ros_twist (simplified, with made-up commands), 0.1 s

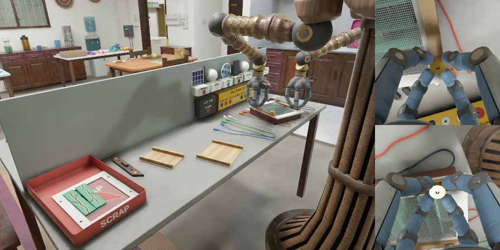R 499 -193 880, 0 0 -100, -62 78 0, 26, tips 0 -22 179, 23 0 179, 0 23 179, -23 0 179. L 634 8 879, 0 0 -100, -63 77 0, 25, tips 0 23 179, 22 0 179, 0 -22 179, -22 0 179. Base. Camera -589 1009 1397, 85 -36 -39, -40 -91 -3

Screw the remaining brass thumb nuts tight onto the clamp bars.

right_twist: {linear: {x: -0.005, y: 0.003, z: -0.002}, angular: {x: -0.03, y: -0.02, z: -0.60}}
right_gripper: {position: 0.021}
right_thumb: {thumb_x: 0.000, thumb_y: 0.029, thumb_z: -0.018}
right_index: {index_x: -0.010, index_y: 0.000, index_z: -0.019}
right_middle: {middle_x: 0.000, middle_y: -0.011, middle_z: -0.019}
right_ring: {ring_x: 0.014, ring_y: 0.000, ring_z: -0.027}
left_twist: {linear: {x: -0.006, y: 0.006, z: 0.000}, angular: {x: 0.02, y: 0.01, z: -0.69}}
left_gripper: {position: 0.020}
left_thumb: {thumb_x: 0.000, thumb_y: -0.032, thumb_z: -0.006}
left_index: {index_x: -0.041, index_y: 0.000, index_z: -0.030}
left_middle: {middle_x: 0.000, middle_y: 0.047, middle_z: -0.031}
left_ring: {ring_x: 0.045, ring_y: 0.000, ring_z: -0.027}
cmd_vel: {linear: {x: 0.000, y: 0.000}, angular: {z: 0.00}}
